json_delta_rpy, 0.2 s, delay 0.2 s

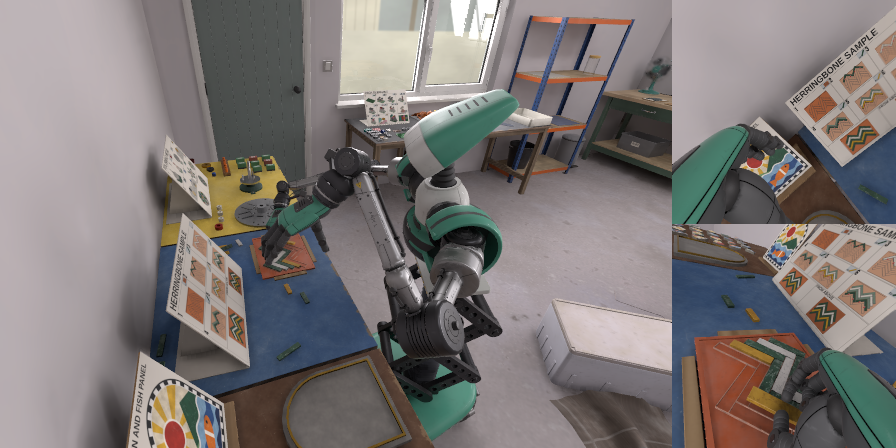R 550 -214 31, -24 25 -94, 39 91 14, 4, tips 18 33 107, 19 58 108, 7 45 63, -11 42 56, -22 42 51. L 445 318 404, 0 0 -100, -98 -19 0, 96, tips 15 12 123, 21 -106 124, 4 -106 125, -13 -107 122, -28 -104 102. Base. Camera 383 881 837, -2 -84 -55, -100 1 3

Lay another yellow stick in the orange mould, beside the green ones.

{"right": {"grip": 0.00}}
